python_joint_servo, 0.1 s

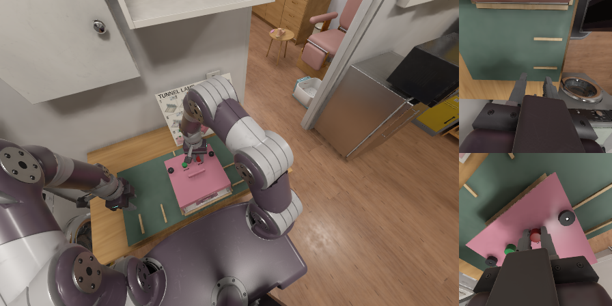R joints -14 27 34 89 1 29 38, 442 -92 135, 1 1 -100, -42 -91 -1, 23. L joints 4 7 38 114 -1 22 -103, 348 211 177, 1 1 -100, -98 17 -1, 36. Torso joints 838. Base. Camera 0 -30 830, 49 -25 -84, -45 -89 0
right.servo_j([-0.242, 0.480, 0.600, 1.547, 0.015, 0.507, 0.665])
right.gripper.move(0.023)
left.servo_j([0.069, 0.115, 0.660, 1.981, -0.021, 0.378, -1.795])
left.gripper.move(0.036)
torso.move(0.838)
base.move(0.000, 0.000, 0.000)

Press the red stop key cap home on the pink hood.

right.servo_j([-0.243, 0.474, 0.598, 1.552, 0.013, 0.516, 0.667])
right.gripper.move(0.000)
left.servo_j([0.069, 0.111, 0.658, 1.983, -0.021, 0.381, -1.795])
